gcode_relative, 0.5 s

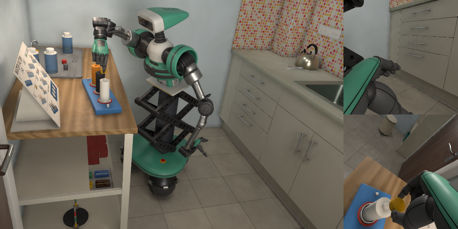R 581 157 1044, 1 0 -100, 46 89 1, 13, tips 15 29 124, 15 68 125, 6 45 62, -10 42 56, -22 41 51. L -112 350 433, -77 32 -55, 60 63 -48, 96, tips 15 12 123, 21 -106 124, 4 -106 125, -13 -107 122, -28 -104 102. Base. Camera 1255 1326 1532, -63 -62 -47, -74 66 12

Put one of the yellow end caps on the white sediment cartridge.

T1 G91 G1 X-2.7 Y6.7 Z-22.3 A0.2 B0.1 C0.0 S0.0
T1 M100 (thumb) -1.0 0.0 0.3
T1 M100 (ring) 0.4 1.1 -0.7
